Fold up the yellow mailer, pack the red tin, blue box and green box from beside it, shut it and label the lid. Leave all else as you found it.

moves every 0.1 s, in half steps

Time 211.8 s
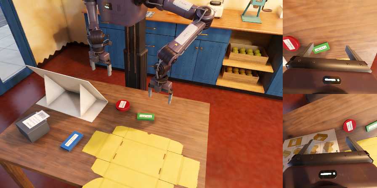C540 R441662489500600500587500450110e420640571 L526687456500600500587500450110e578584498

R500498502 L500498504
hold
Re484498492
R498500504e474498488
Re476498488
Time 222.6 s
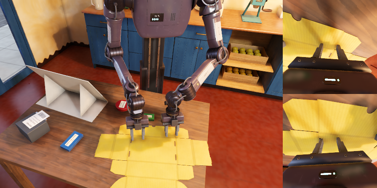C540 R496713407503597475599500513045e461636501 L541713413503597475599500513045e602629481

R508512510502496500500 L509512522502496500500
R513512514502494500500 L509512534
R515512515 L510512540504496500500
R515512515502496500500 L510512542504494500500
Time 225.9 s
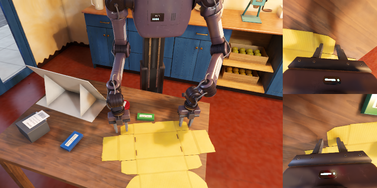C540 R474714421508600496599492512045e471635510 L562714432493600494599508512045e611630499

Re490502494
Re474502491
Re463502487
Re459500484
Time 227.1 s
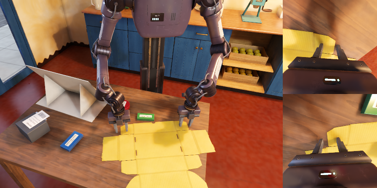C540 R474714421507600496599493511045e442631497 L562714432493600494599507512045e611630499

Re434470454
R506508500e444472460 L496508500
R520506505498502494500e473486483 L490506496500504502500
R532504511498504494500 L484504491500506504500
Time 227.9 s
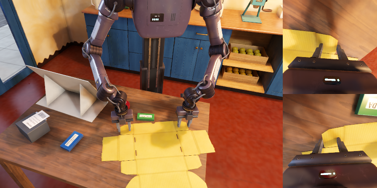C540 R477714422507600495599494509047e433627491 L560714430495600495599506510046e609631498

R524458507498500490500e490494502 L480458501492502510500
R528450509497500484500e488492504 L474448503493500514500
R534452509497500482500 L468450501493500516500
R526464507499500480500 L476460501495500518500
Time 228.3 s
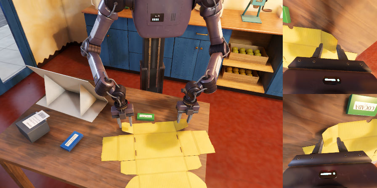C540 R480704423513599493599488509046e431626492 L557704430488599491599512509046e610630501

R496482504501498478500 L506480504497500520500
R468506499503498480500 L536506507501500520500
R462540497505500482500 L542542506503500518500
R474562499505500486500 L528562505503502516500
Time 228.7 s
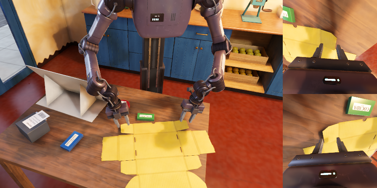C540 R476706423527596496596474509045e428624494 L562706431475596491596526509045e614629504

R498544502504500490500 L504544502500502510500
R516516503 L484516499498500506500
R522504507 L476500499
R520490503 L478490501
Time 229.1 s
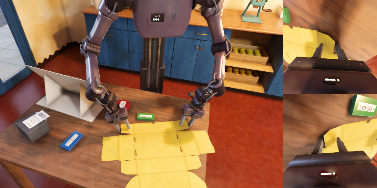C540 R478712423531595497595469509045e430625493 L561712430470595491595531508045e614629504

R518470503498500498500 L480470501
R520454503496500498500 L480454501496498500500
R532450507496502496500 L468450499494498502500
R542452508496502494500 L460454498494498504500
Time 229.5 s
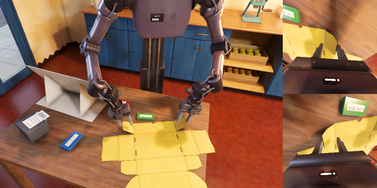C540 R482703423532595495594468508045e429625494 L556703430470595489595531509045e613629505

R554458508496502492500 L448458496494498506500
R560470508496502490500 L442470496494498508500
R562486508496502488500 L438486494492498512500
R562500508495502486500 L440500494493498514500
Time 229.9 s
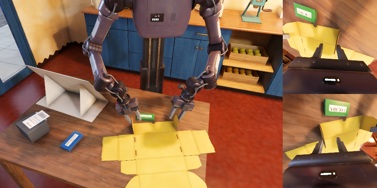C540 R495697424539592491592462508045e432627497 L543697429464592484592538509045e609631506

R560512508497500486500 L440514496497500514500
R554526508499500486500 L448526498497500514500
R540538504501500486500 L460538498497500514500
R528546505502500488500 L474546499498500512500
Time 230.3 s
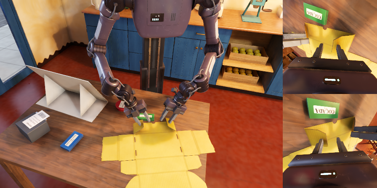C540 R506702425548587491588453508045e438630498 L532702428455587482588547508045e604633506

R516540503 L484540501
R506530504 L494528500
R502514504 L498514502
R496498498 L506496498500500498500
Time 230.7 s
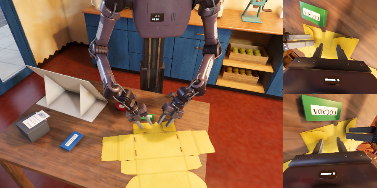C540 R508708425550586490586450508045e440630498 L530708428452586481586550507045e602633505

R481466481500500508500 L525466485502500492500
R464444457499500518500 L545444464501498484500
R459448433497500522500 L554450444503500478500
R459470419497500524500 L557470432503500476500
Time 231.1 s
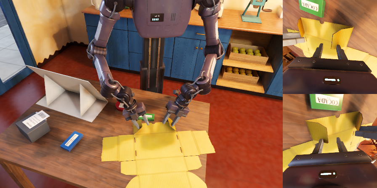C540 R502700417541591490591460509045e438630491 L537700421462591483591540508045e603633499

R459492413501500520500 L561490424505500480500
R459506413503500516500 L559506424505502484500
R459512415503498516500 L559512424505502486500
R459512417503498514500 L559512426505502486500
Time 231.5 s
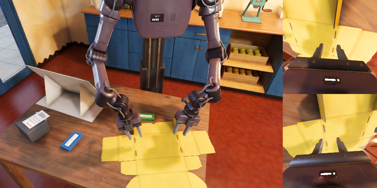C540 R493701397528596491596473509045e442628473 L550700403474596487596527509045e601630483

R459512415503500514500 L559512426506500488500
R461514415503500514500 L557514428506500488500
R461514415503498514500 L559514426506500488500
R463518423503498514500 L553518432504500488500
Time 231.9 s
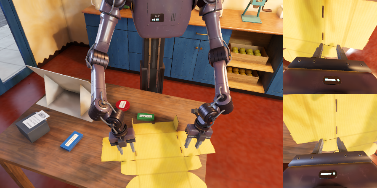C540 R484704378519598494598482509045e447622454 L563704386483598491598518509045e597621465

R474528443500500512500 L538528451504500488500
R485536469500500510500 L523536473504500490500
R494534490500500508500 L510534492502500492500
R500526502498500506500 L502528504500500494500
